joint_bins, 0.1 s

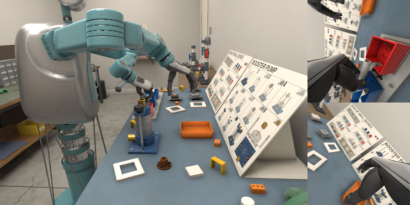R joints 111 61 -110 120 55 -62 69, 517 -262 153, 0 0 -100, 100 0 0, 85, tips 15 -3 124, 21 97 125, 4 96 125. L joints 82 -6 -102 104 32 -115 73, 407 -28 80, 19 54 -82, -94 34 1, 6, tips 16 -32 124, 15 -61 125, 7 -45 62. Torso joints 276. Base. Camera 241 -1037 382, 19 93 -31, 97 -22 -7

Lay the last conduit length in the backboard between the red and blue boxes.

128 128 128 128 128 128 128 226 128 128 128 128 128 128 128 128 128 127 127 127 127 127 128 129 0 128 128 128 128 128 128 128 128 128 128 128 128 128
